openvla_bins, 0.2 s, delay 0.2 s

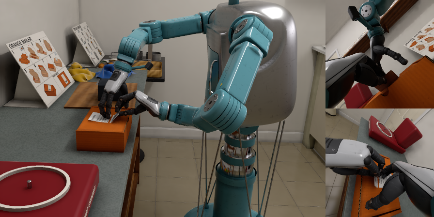R -161 4 1247, 2 91 42, -59 35 -73, 84, tips 15 -3 124, 21 97 125, 5 96 125. L -146 7 1211, -90 40 18, 44 85 28, 1, tips 16 -36 126, 22 -52 126, 5 -54 124. Base. Camera 1317, 4 -94 -33

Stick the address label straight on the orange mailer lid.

128 128 128 128 128 128 221 128 128 128 128 128 128 128 128 128 132 123 126 128 128 128 45 128 132 128 127 124 128 128 124 129 128 128 128
